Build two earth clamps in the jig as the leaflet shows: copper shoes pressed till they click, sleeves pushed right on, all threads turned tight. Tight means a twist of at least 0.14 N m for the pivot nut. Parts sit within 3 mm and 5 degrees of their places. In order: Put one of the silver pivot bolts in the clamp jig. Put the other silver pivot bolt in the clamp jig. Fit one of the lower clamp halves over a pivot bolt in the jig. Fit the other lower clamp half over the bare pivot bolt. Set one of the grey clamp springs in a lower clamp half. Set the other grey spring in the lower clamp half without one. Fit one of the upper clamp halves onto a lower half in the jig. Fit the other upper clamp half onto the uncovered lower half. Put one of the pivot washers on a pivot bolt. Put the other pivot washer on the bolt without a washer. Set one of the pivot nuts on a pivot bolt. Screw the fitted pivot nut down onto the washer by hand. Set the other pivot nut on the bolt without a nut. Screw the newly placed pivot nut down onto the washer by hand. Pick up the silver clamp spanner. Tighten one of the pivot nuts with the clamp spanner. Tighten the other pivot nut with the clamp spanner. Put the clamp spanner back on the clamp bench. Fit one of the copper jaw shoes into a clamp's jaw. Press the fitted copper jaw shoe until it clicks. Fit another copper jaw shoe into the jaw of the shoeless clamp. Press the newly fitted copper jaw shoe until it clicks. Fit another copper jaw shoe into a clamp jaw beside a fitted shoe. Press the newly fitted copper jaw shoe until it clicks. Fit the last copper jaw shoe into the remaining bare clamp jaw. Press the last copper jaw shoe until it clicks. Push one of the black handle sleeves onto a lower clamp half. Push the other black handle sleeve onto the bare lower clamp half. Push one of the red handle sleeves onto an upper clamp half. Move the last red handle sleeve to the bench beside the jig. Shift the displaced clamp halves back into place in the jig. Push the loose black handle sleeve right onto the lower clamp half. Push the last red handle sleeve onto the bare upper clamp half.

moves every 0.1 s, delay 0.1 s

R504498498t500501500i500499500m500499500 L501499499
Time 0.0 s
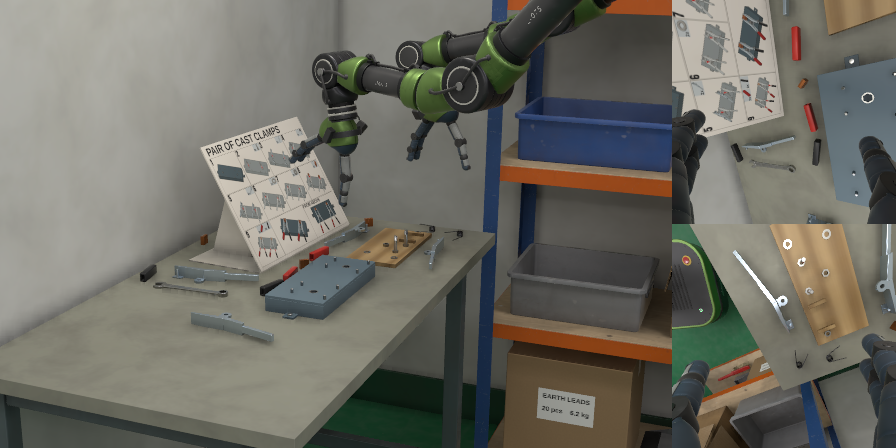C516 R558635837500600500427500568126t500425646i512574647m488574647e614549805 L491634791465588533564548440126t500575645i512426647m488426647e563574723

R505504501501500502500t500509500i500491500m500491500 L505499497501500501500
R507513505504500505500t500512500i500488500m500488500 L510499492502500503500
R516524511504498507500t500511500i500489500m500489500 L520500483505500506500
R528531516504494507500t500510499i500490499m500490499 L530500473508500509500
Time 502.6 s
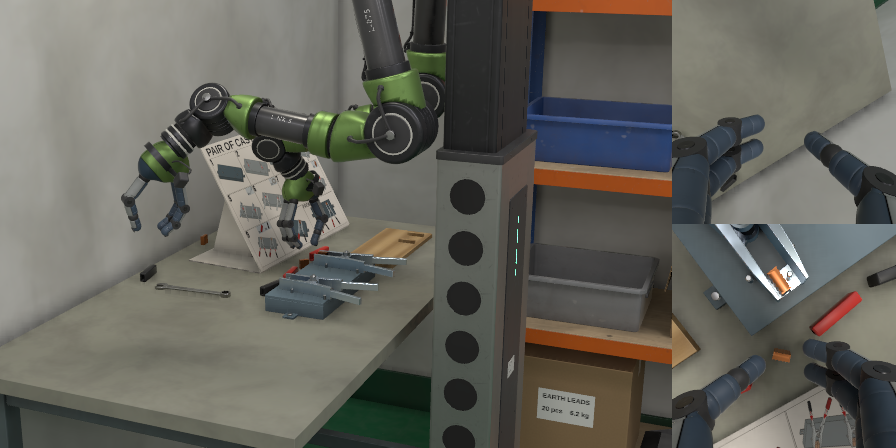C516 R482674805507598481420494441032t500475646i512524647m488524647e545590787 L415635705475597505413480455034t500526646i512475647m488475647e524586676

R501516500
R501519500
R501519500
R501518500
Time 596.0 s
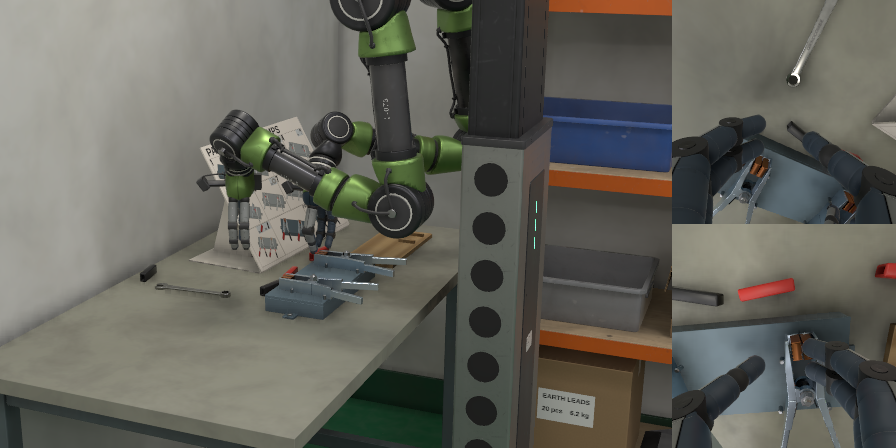C516 R490668786500600501542500591032t500475645i512524647m488525648e580626824 L451658759500600500504500600031t500525645i512476647m488476647e527628711

hold
hold
hold
R499497500500497501500 L498500494500497500500
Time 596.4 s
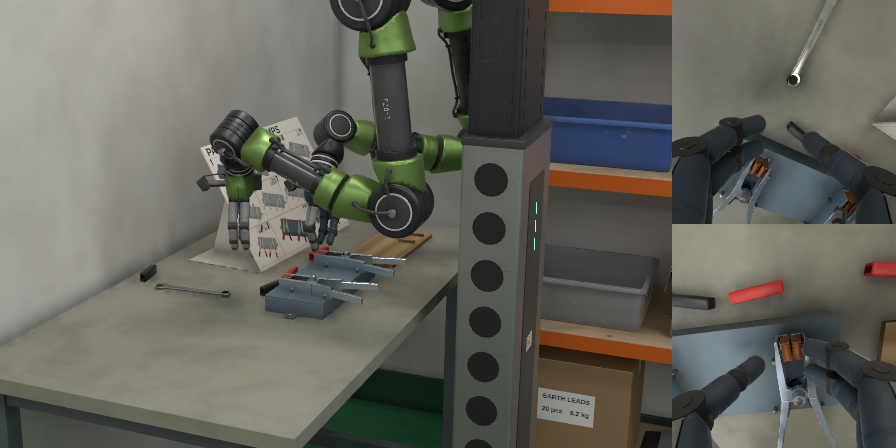C516 R491668787500600501543499590032t500475645i512524647m488524646e581626824 L451658759500600500503500600031t500525645i512476647m488476647e527628711

R495495500500491501500 L494500486500494500500
R486496499500478503500 L487500474500489500500
R477499499501465506500t500502500i500498499m500498500 L483500466500485500500
R468502498502454510500t500503500i500496499 L483500466499486500500
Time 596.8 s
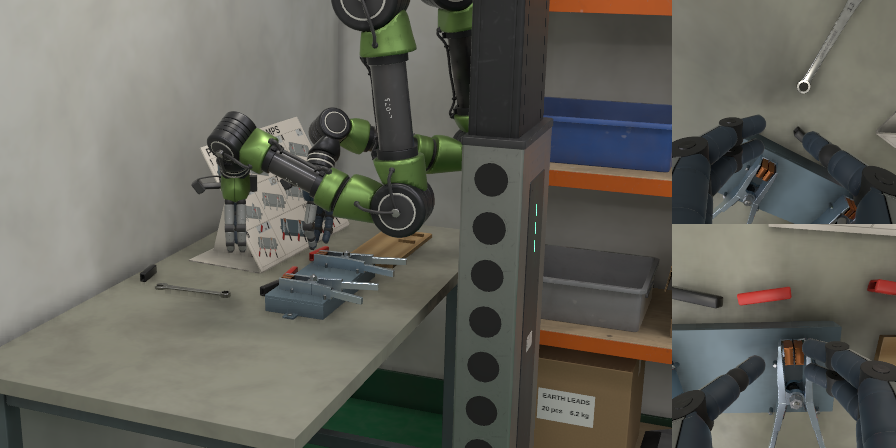C516 R487667787496600501523500597031t500475645i512524647m488524646e575628822 L448658752500600501493499600031t500525645i512476647m488476647e528628713

R464504497503448513500t500502501i500498500 L487500473499489500500
R462505497505445516500t500503499i500497499m500498499 L493499485499494500500
R461506496506444518500t500499500i500501500m500499500 L497499493
R461506496509444520500t500499500i500501500 L500499498
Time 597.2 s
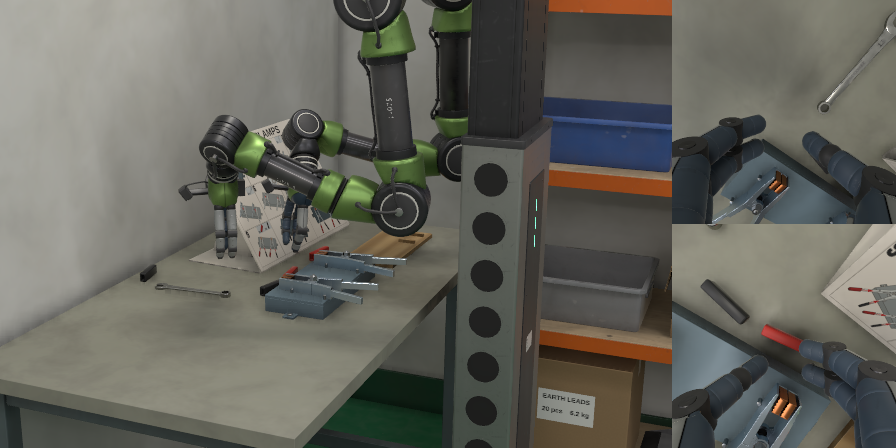C516 R473669787479598499462493592026t500478645i512521646m488522646e562629818 L444658745500600500483500599031t500525645i512476647m488476647e528628714

R461507495511445522500m500500501
R461507495514445522500
R461507495517446522500
R461505495520447520500
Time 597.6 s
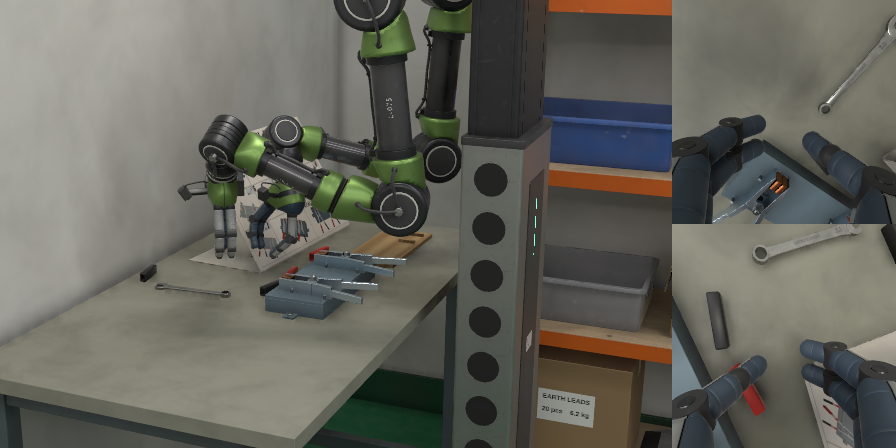C516 R459671786457590493420466549028t500477645i512522646m488522647e551629816 L444658745500600500483500599031t500525645i512476647m488476647e528628714

R461504495523447518500
R461502496526447514500
R461500497528447511500
R461498498529447506500
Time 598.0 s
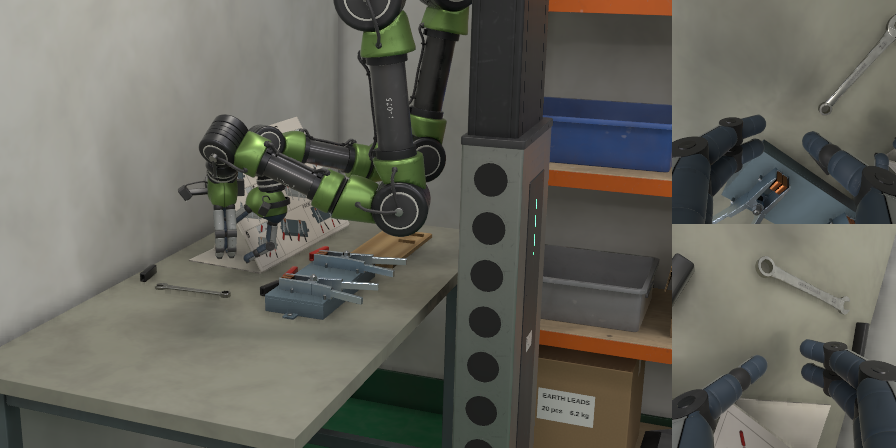C516 R445672784448584488417446482028t500477645i512522646m488522647e541628813 L444658745500600500483500599031t500525645i512476647m488476647e528628714

R461496500530446502500
R462495502530445498500
R463494504529444495500
R464493505528443493500
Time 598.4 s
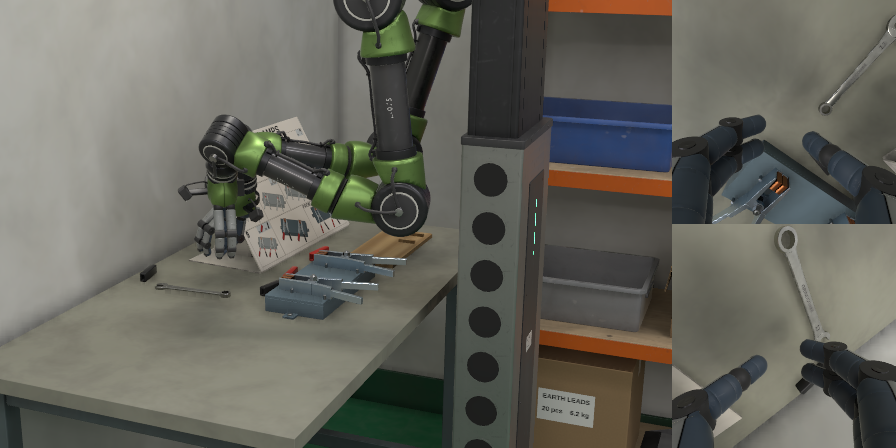C516 R431671785457589486450464421028t500477645i512522646m488522647e527624807 L444658745500600500483500599031t500525645i512476647m488476647e528628714

R465492507526442492500
R465492508524441491500
R465493509522440490500
R465493509519439490500
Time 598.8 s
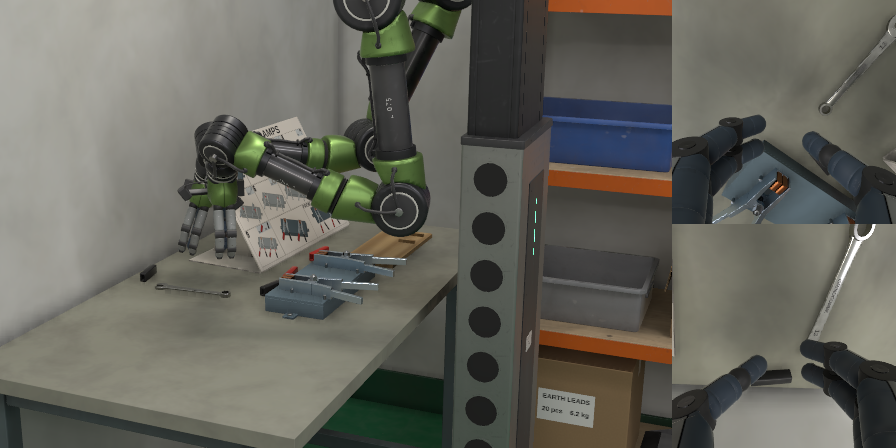C516 R419669787477597489512492401028t500477645i512522646m488522647e516618803 L444658745500600500483500599031t500525645i512476647m488476647e528628714

R466494508516439490500
R465494508513440491500
R465496507510441493500
R467502506508445495500
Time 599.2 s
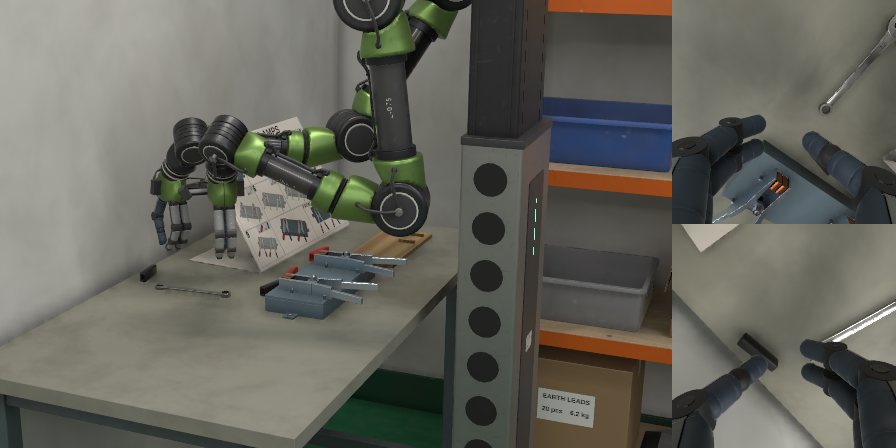C516 R406668790496600497580501440028t500477645i512522646m488522647e507613803 L444658745500600500483500599031t500525645i512476647m488476647e528628714

R471510505505451496500
R480517504503465498500
R489520502501479499500
R497515501
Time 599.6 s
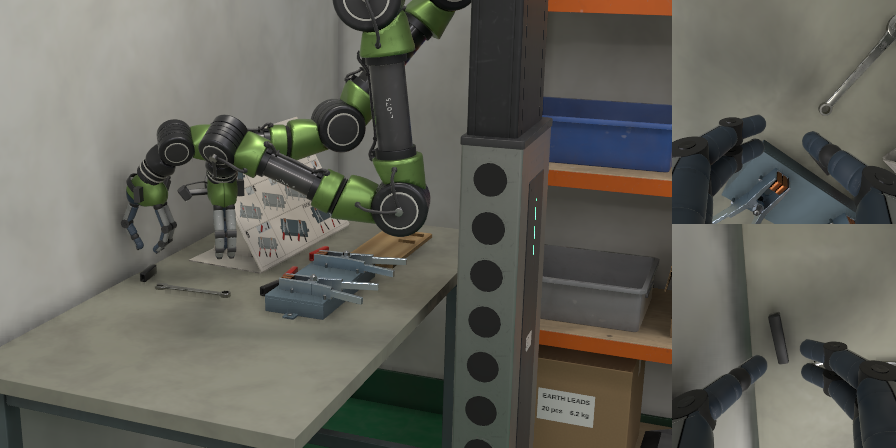C516 R399672792500600501596500474028t500477645i512522646m488522647e500609805 L444658745500600500483500599031t500525645i512476647m488476647e528628714

hold
hold
hold
hold
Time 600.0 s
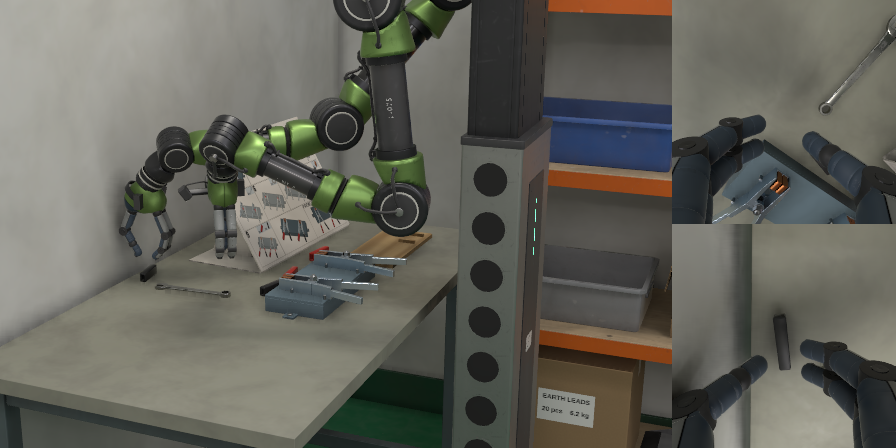C516 R399674792500600500597500476028t500477645i512522646m488522647e500609805 L444658745500600500483500599031t500525645i512476647m488476647e528628714

hold
hold
hold
R502499501 L502499501
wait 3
R501504500 L501499501
R501510501500499500500
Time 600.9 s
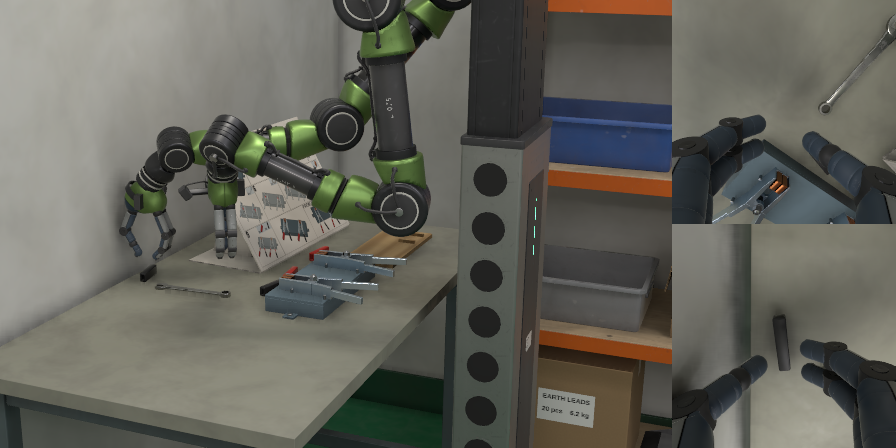C516 R399675792500600500597500476028t500477645i512522646m488522647e500609805 L444658745500600500483500599031t500525645i512476647m488476647e528628714

R501516501
R500518502
R500518501
R501517501
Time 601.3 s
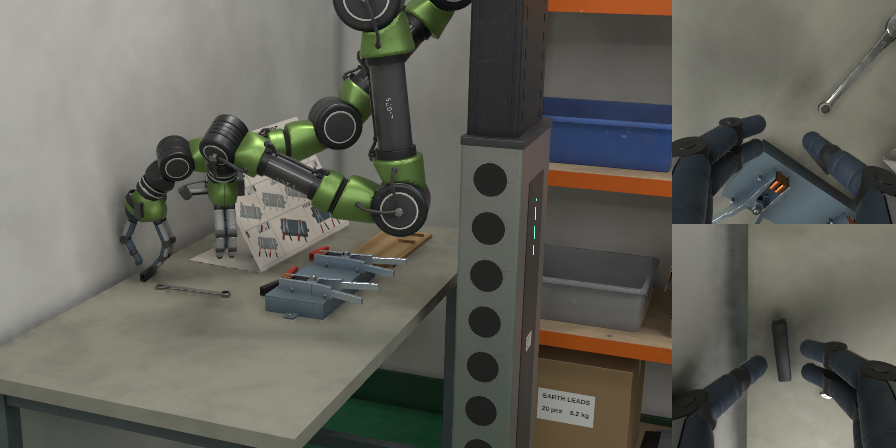C516 R399681792500600500597500477027t500477645i512522646m488522647e499608805 L444658745500600500483500599031t500525645i512476647m488476647e528628714

R501513501
R501510501499500500500
hold
hold
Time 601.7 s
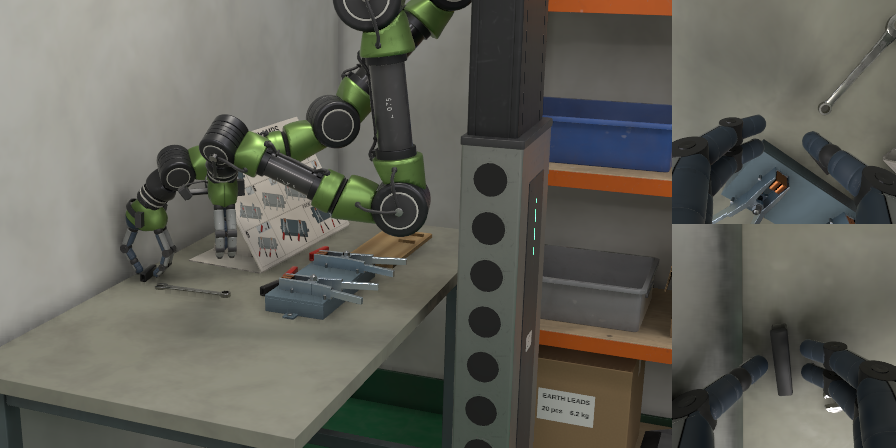C516 R399685792500600500597500477027t500477645i512522646m488522647e498607805 L444658745500600500483500599031t500525645i512476647m488476647e528628714

hold
Rt500504500i500497500m500496500
Rt500505500i500496500m500495500
Rm500495500
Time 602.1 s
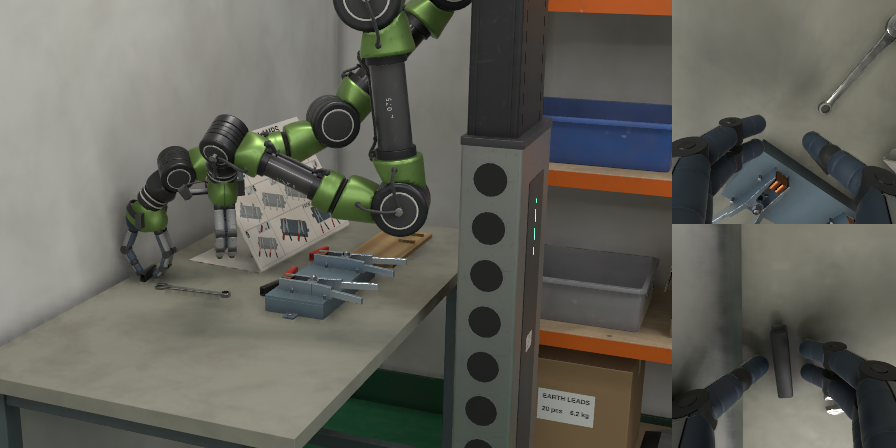C516 R399685792500600500597500477022t500480645i512520646m488519647e498607805 L444658745500600500483500599031t500525645i512476647m488476647e528628714

R501499500t500505500i500496500m500495500
Rt500505500i500496500m500495500
Rt500505500i500496500m500495500
Rt500505500i500496500m500495500
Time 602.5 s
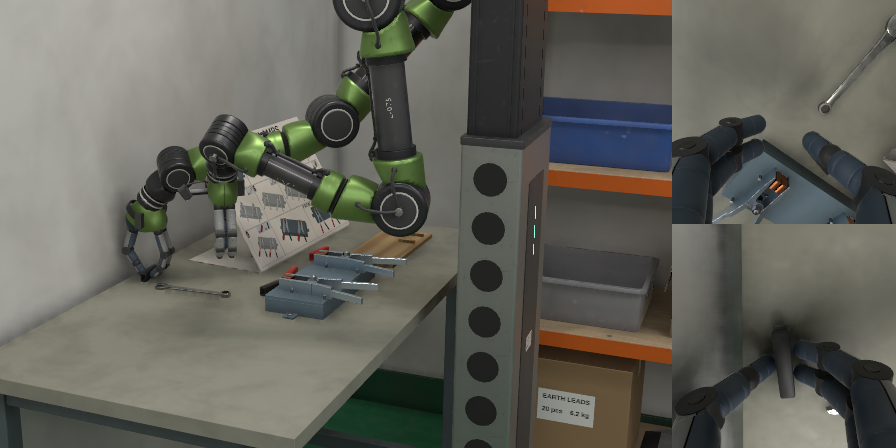C516 R399685792500600500597500477012t500486646i512516646m488514647e498607805 L444658745500600500483500599031t500525645i512476647m488476647e528628714

Rt500500499i500496500m500499500
Rt500504498i500498499m500496498
Rt500512495i500492497m500490496
Rt500520491i500487494m500485493
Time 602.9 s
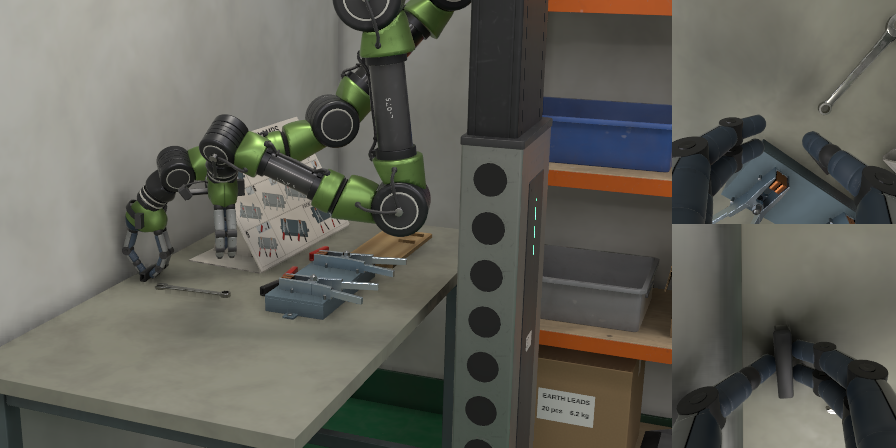C516 R399685792500600500597500477009t500487645i512514646m488513647e498607805 L444658745500600500483500599031t500525645i512476647m488476647e528628714

Rt500521490i500485494m500484493
Rm500483492
R501496500t500519491
R501493500
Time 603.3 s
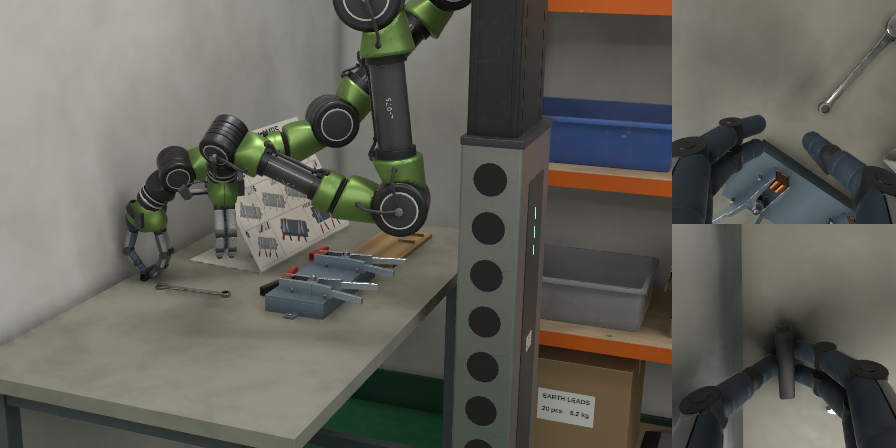C516 R399684792500600500597500477008t500488644i512514646m488513646e498607805 L444658745500600500483500599031t500525645i512476647m488476647e528628714

R501487501m500483493
R502483501
R502482501
R502484500
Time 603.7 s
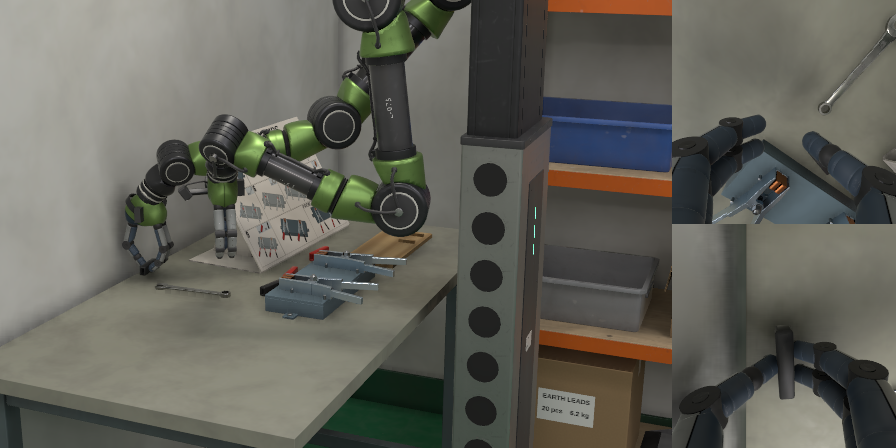C516 R399680792500600500597500477008t500488644i512514646m488513647e499608806 L444658745500600500483500599031t500525645i512476647m488476647e528628714

R501489500
hold
R501497501
hold
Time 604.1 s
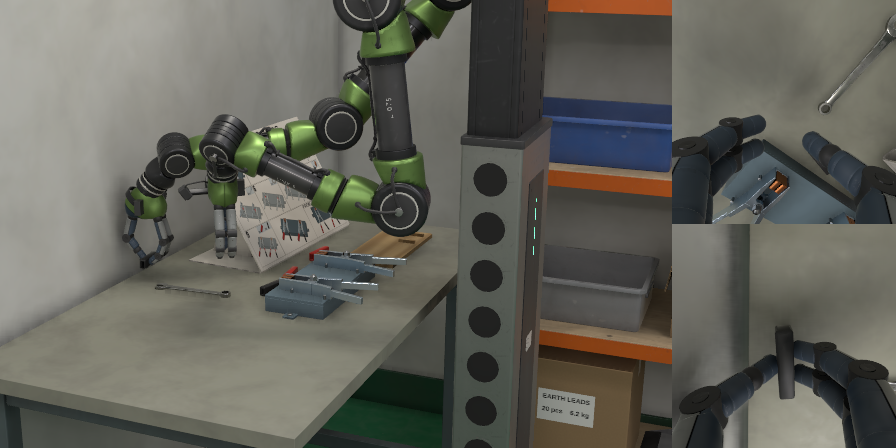C516 R399677792500600500597500477008t500488644i512514646m488513647e500609806 L444658745500600500483500599031t500525645i512476647m488476647e528628714

hold
hold
R501497500 L502497500
R501492500e499491500 L502492500e500492500
R501483500e499483500 L501483500e500483500
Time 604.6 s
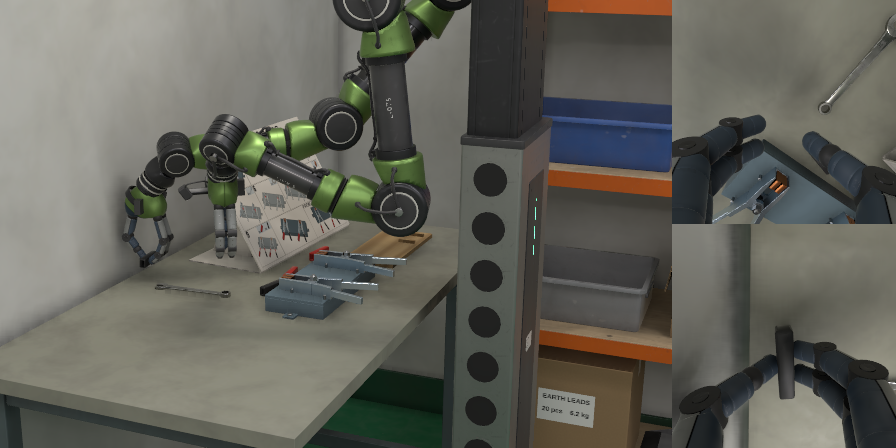C516 R399676792500600500597500477008t500488644i512514646m488513647e500608806 L444656745500600500483500599031t500525645i512476647m488476647e528628714

R501474500e499475500 L501474501e499476500
R502467500e500473500 L501468501e498474500
R502467501t500518491i500484493e500473500 L501468501e498473500
R502469501e499472500 L501469500e498473500
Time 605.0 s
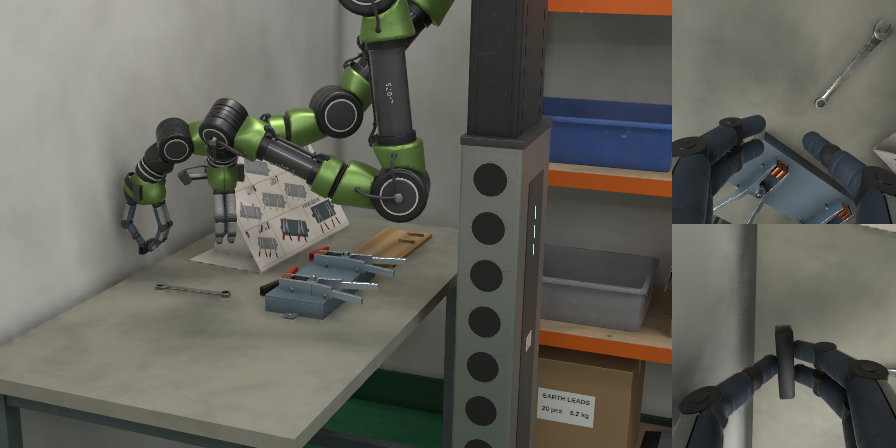C516 R399667792500600500597500477008t500488644i512514646m488513647e500600806 L444647745500600500483500599031t500525645i512476647m488476647e528619714

R501471501e499472500 L501471500e499473500
R501472500e499472500 L501472500e500473500
R501473500e499472500 L502473501e500473500
R501476500e498472500 L502476501e501473500
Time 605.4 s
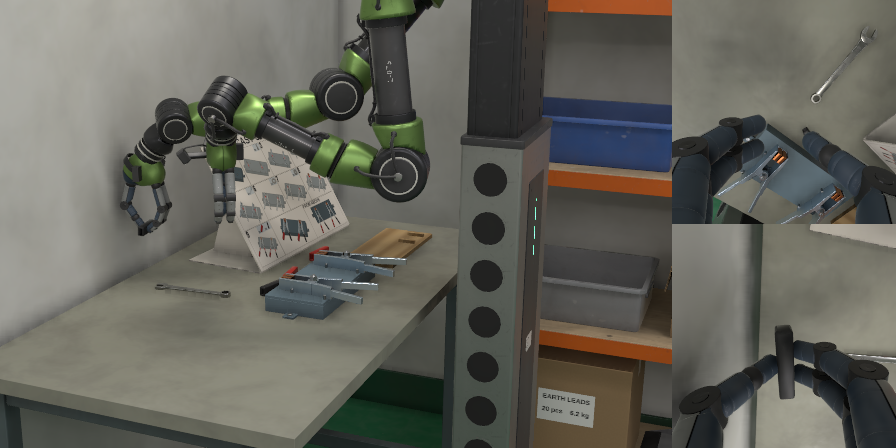C516 R399657792500600500597500477008t500488644i512514646m488513647e500590806 L444638745500600500483500599031t500525645i512476647m488476647e528610714

R501483501e498476500 L502484501e502477500
hold
R502497501
hold
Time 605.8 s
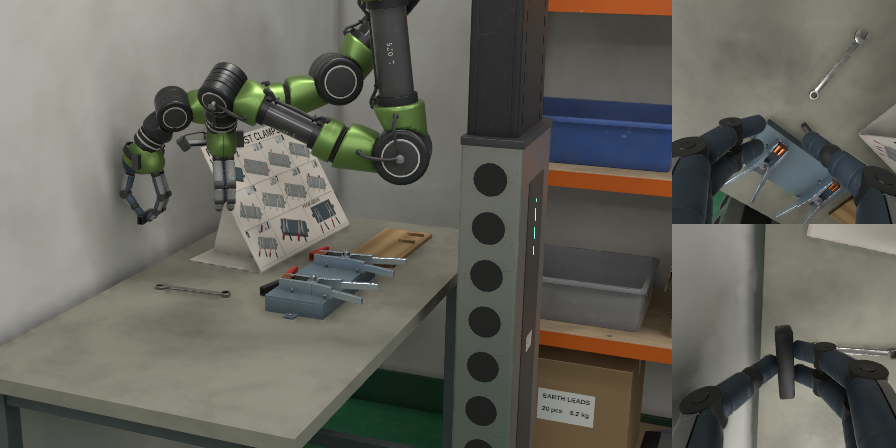C516 R399654792500600500597500477008t500488644i512514646m488513647e500584806 L444634745500600500483500599031t500525645i512476647m488476647e528604714

R501499500
hold
hold
R511498500501503500500
R522498500502508500500
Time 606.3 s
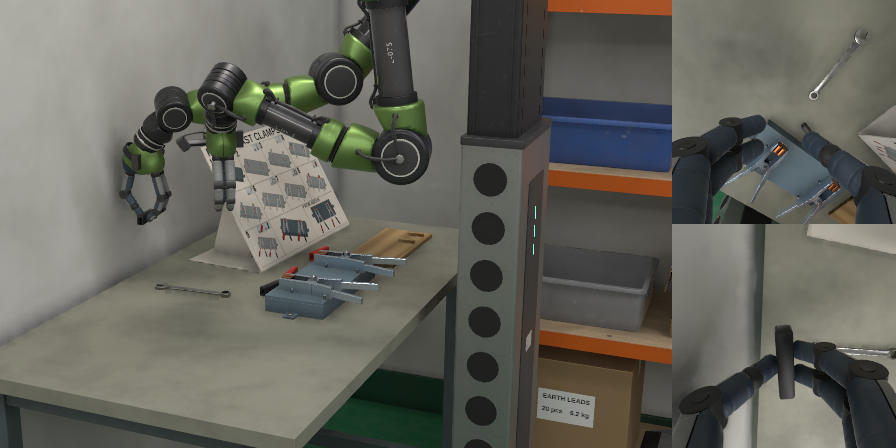C516 R399654792500600500597500477008t500488644i512514646m488513647e500585806 L444634745500600500483500599031t500525645i512476647m488476647e528604714

R541498499505514500500
R557497498507520500500
R569497499507524500500
R574498501506526501500
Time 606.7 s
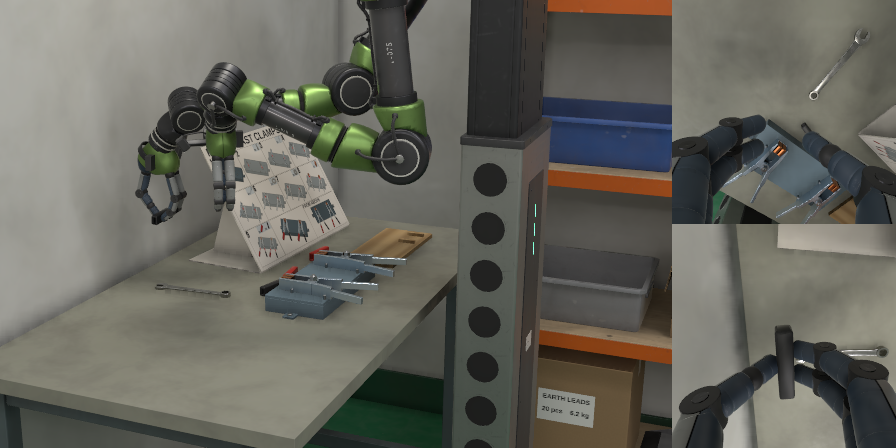C516 R416653791501600506590502457008t500488644i512514646m488513647e514594805 L444634745500600500483500599031t500525645i512476647m488476647e528604714

R575501504503526501500
R576504508501526502500
R576506511499526502500
R577508514498526502500
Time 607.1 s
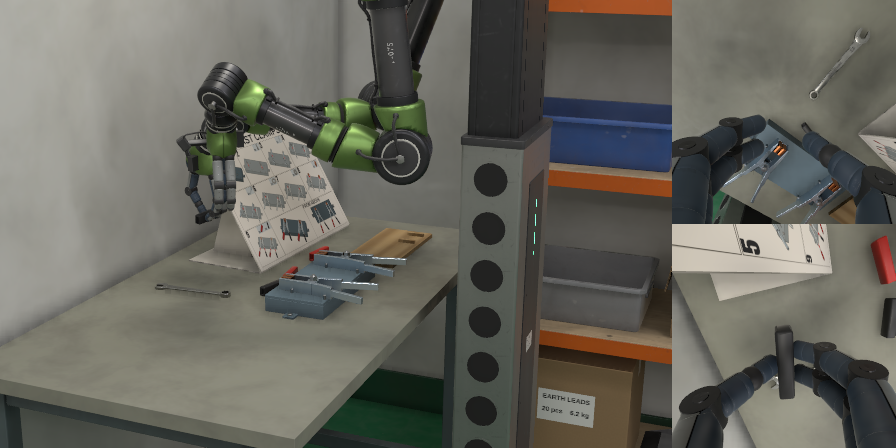C516 R438654792500600508576505435008t500488644i512514646m488513647e534602808 L444634745500600500483500599031t500525645i512476647m488476647e528604714

R577509516496525502500
R578509518495524502500
R577509519495524501500
R577510519495524501500 L501499500
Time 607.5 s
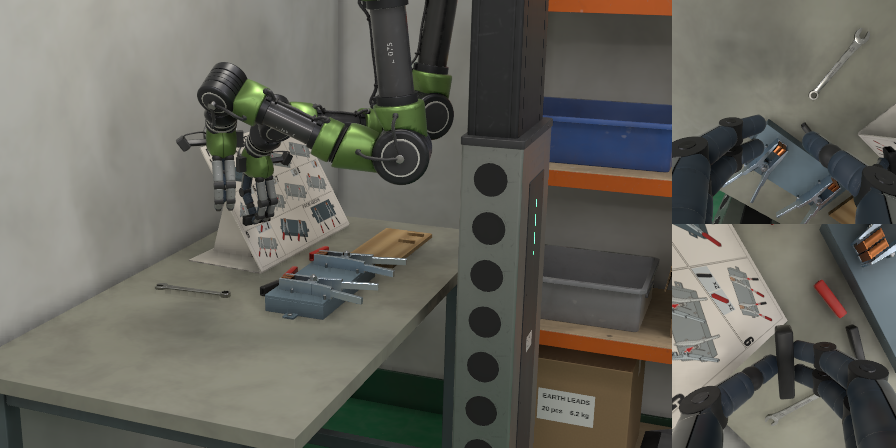C516 R464656797499600504554504416008t500488644i512514646m488513647e555605817 L444634745500600500483500599031t500525645i512476647m488476647e528604714

R577510518495524500500
R577510518495524500500
R576509517495524499500
R575509517495524499500
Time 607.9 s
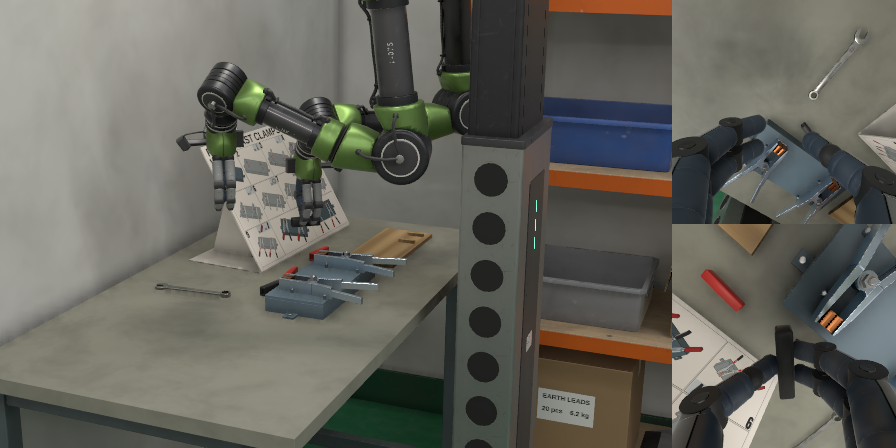C516 R493660803497600497524498403008t500488644i512514646m488513647e575603827 L444634745500600500483500599031t500525645i512476647m488476647e528604714

R574508515496524498500t500517492m500482492
R571508514497523498500
R558506511498518498500
R543504508498513498500
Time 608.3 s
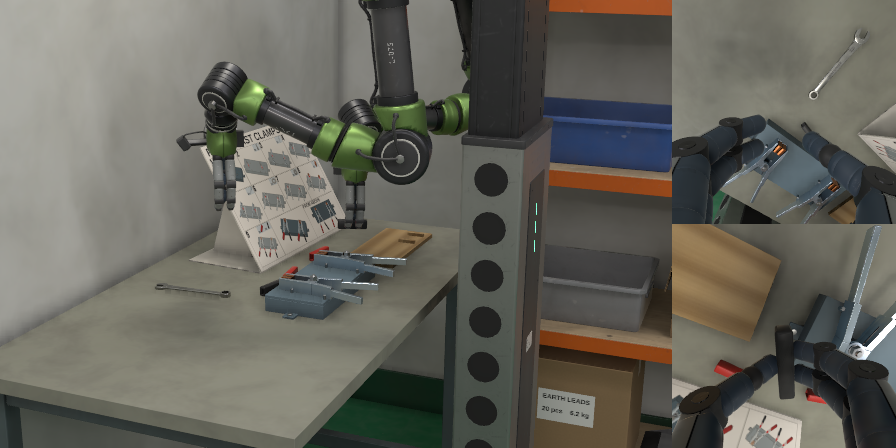C516 R517663808497600494498494400008t500488644i512514646m488513646e591597838 L444634745500600500483500599031t500525645i512476647m488476647e528604714

R524502504499508499500
R511501501499504499500
hold
hold
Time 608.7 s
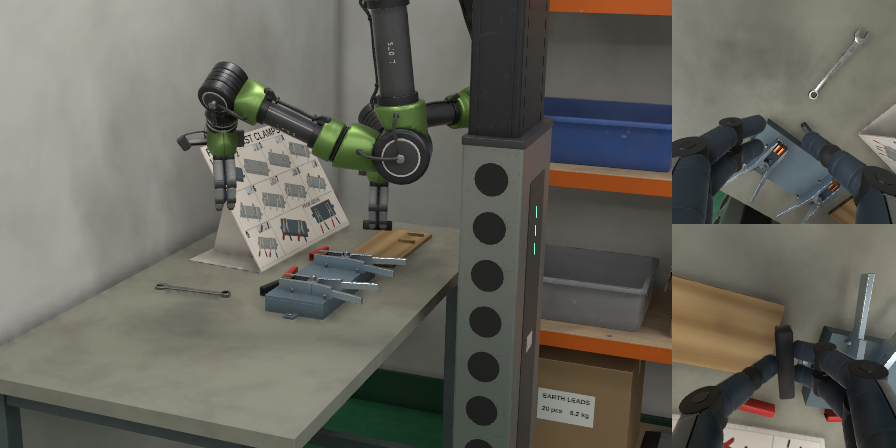C516 R523664809498600493491493401008t500488644i512514646m488513646e594595841 L444634745500600500483500599031t500525645i512476647m488476647e528604714

R500500500
hold
B496502500
B486506499
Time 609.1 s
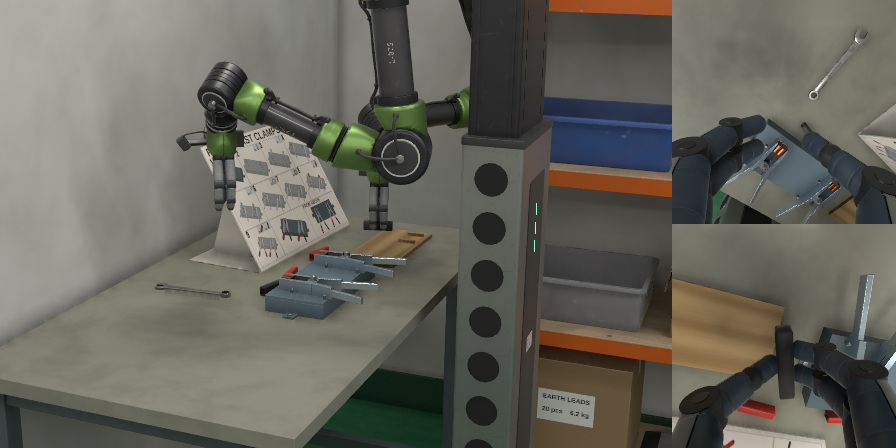C516 R523664809498600493491492401008t500488644i512514646m488513646e594595841 L444634745500600500483500599031t500525645i512476647m488476647e528604714

B472513498
B460518498
B452522498
B450523497
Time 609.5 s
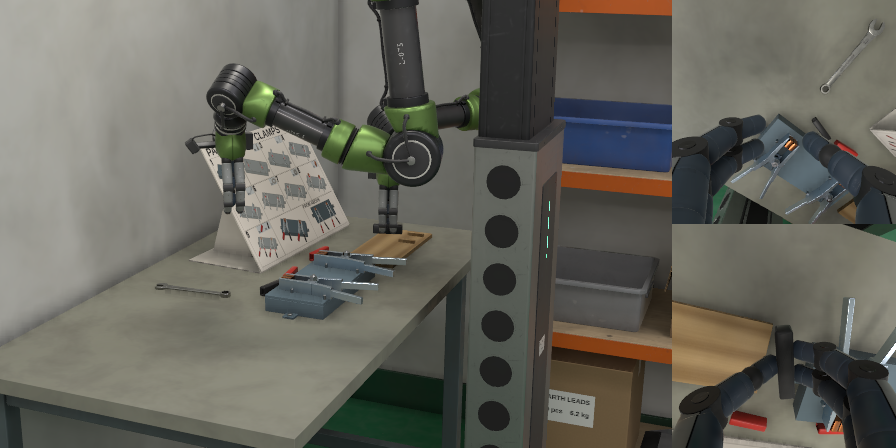C516 R532664799498600492490492401008t500488644i512514646m488513646e606595829 L453634736500600499483501599031t500525645i512476647m488476647e540604701

B453522497
B462517498
B476511499
B491505499
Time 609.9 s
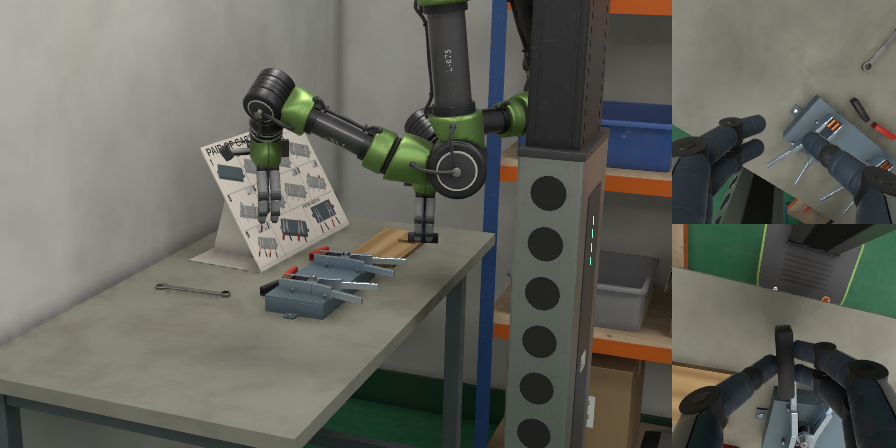C516 R548663781498600493490493401008t500488644i512514646m488513646e619595814 L469633718500600500484499599031t500525645i512476647m488476647e551604688

hold
hold
hold
hold
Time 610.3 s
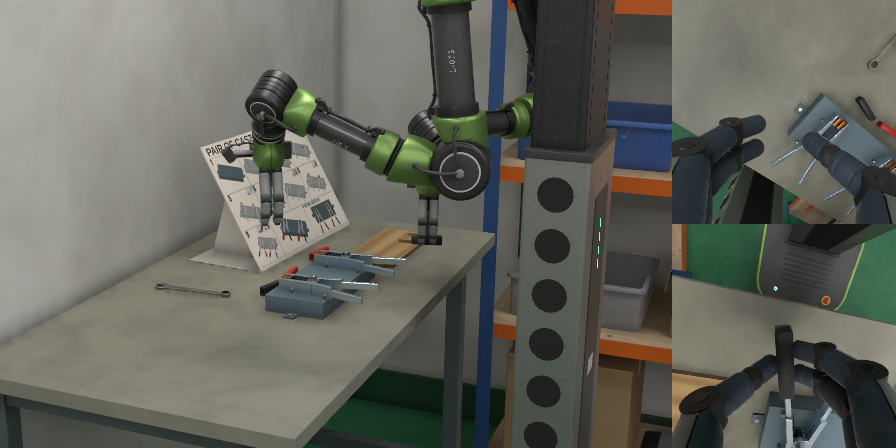C516 R546664783498600492489492401008t500488644i512514646m488513646e619595814 L467634720500600500484500599031t500525645i512476647m488476647e551604688

hold
hold
hold
hold
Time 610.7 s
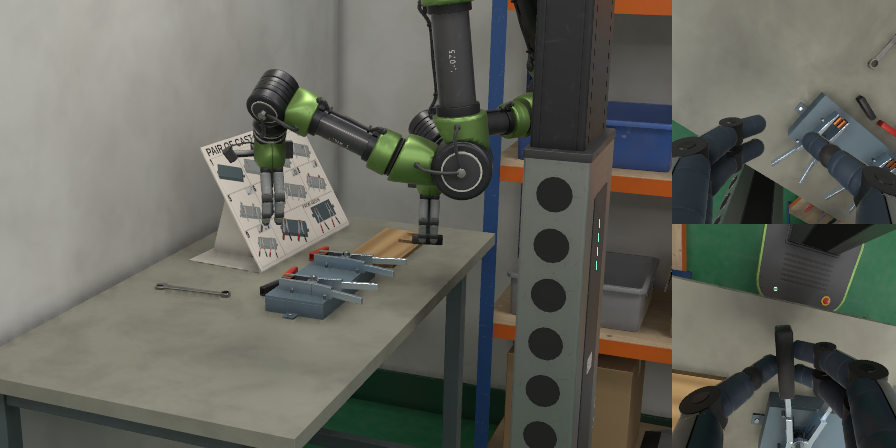C516 R548664782498600493490493401008t500488644i512514646m488513646e619595814 L468633719500600500484500599031t500525645i512476647m488476647e551604687

hold
R499505500
R498512499
R498523498t500517493i500483492
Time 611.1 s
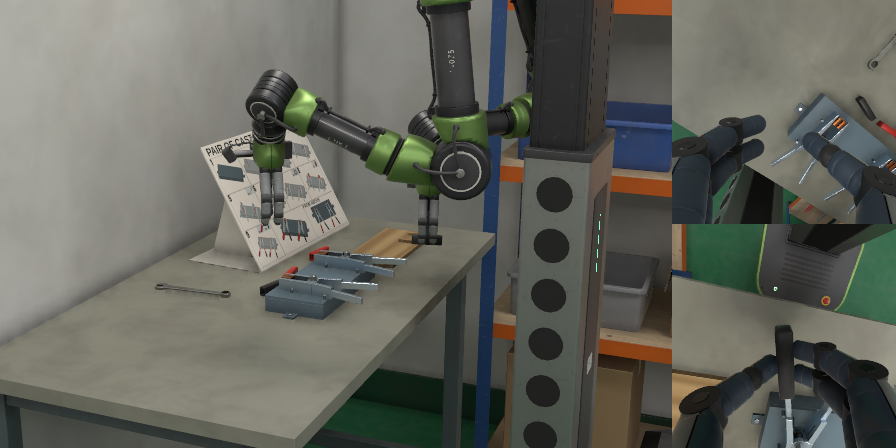C516 R547665782498600493489492401008t500488644i512514646m488513646e618595813 L467634720500600500484500599031t500525645i512476647m488476647e551604687

R498531498500499500500
R499530499
R499523500
R500513500
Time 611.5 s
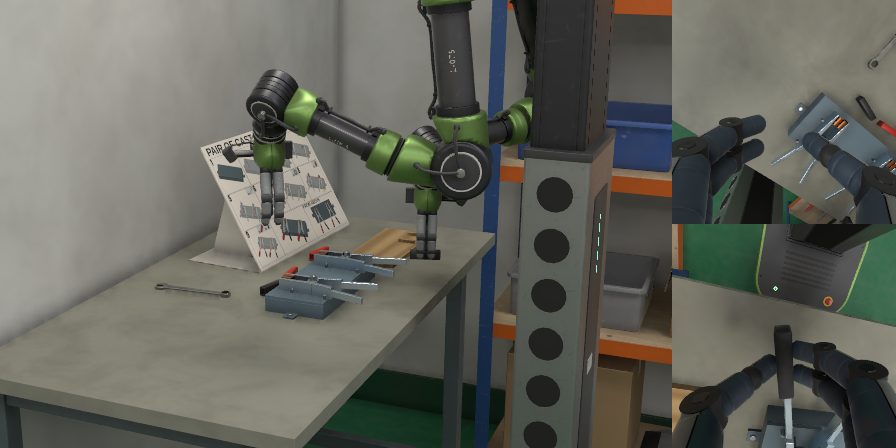C516 R546674782498600493490493401008t500487645i512513645m488512646e616596812 L468634719500600500484500599031t500525645i512476647m488476647e551604687

hold
hold
hold
hold
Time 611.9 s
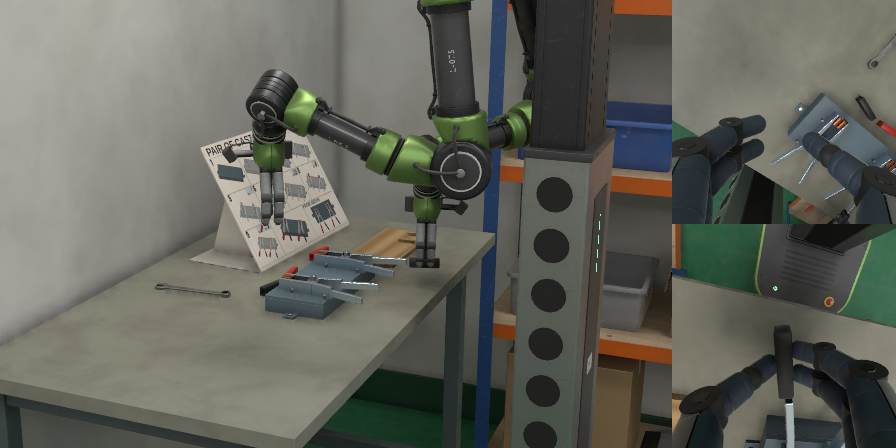C516 R546677782498600493490493401008t500487645i512513645m488512646e616597812 L468634719500600500484500599031t500525645i512476647m488476647e551604687

hold
R500500499
hold
R499500499
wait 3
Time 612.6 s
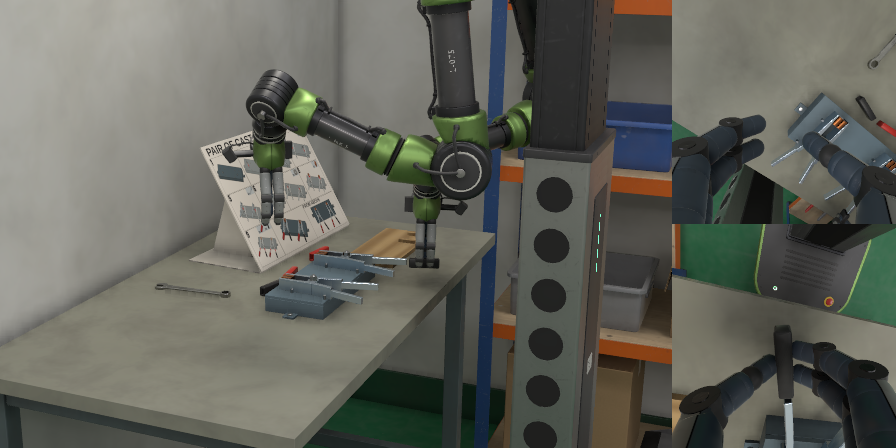C516 R546677782498600493490492401008t500487645i512513645m488512646e616597811 L468634719500600500484500599031t500525645i512476647m488476647e551604687

R500499499502501500500
R499499498503501499500
R498499498504501499500t500518492i500485493
R498499498504501499500
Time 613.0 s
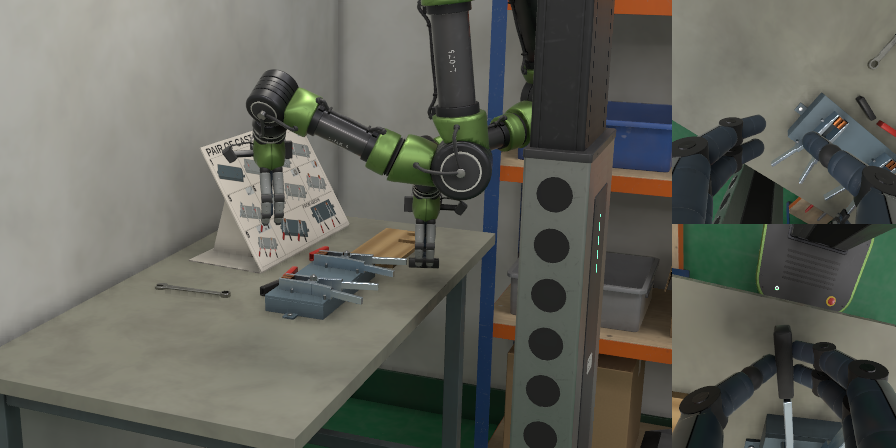C516 R545676781499600495489495401008t500487645i512513645m488512646e614597811 L468634719500600500484500599031t500525645i512476647m488476647e551604687

R498499499
R498499500
R498499500
R498500500
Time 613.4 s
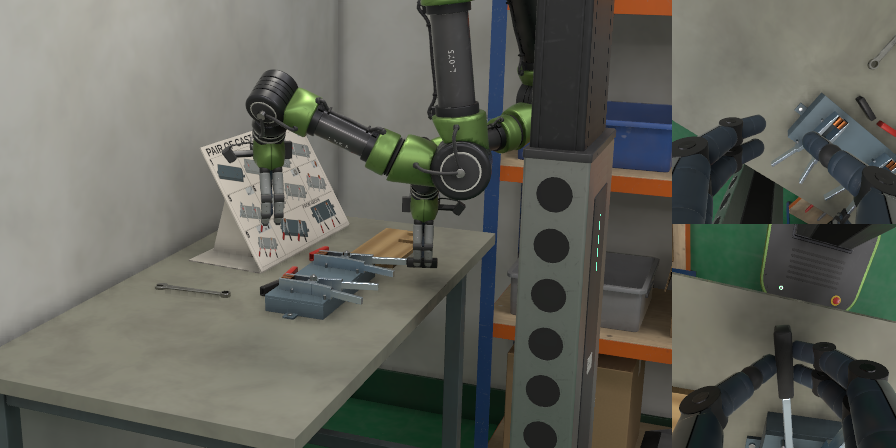C516 R544676781500600498489498401008t500487645i512513645m488512646e612598811 L468634719500600500484500599031t500525645i512476647m488476647e551604687

R497500500
R496500500
R496500500
R498500500
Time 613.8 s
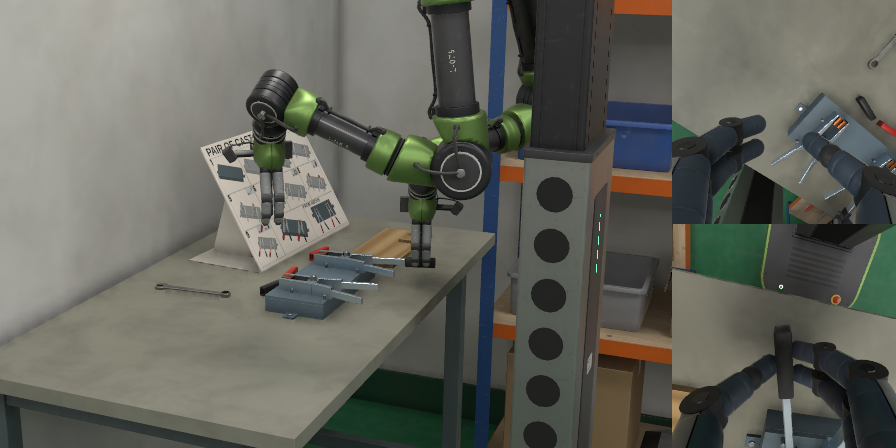C516 R543676781500600498489498401008t500487645i512513645m488512646e612598810 L468634719500600500484500599031t500525645i512476647m488476647e551604687

hold
hold
R497499500
R492499501
R484500501501501500500
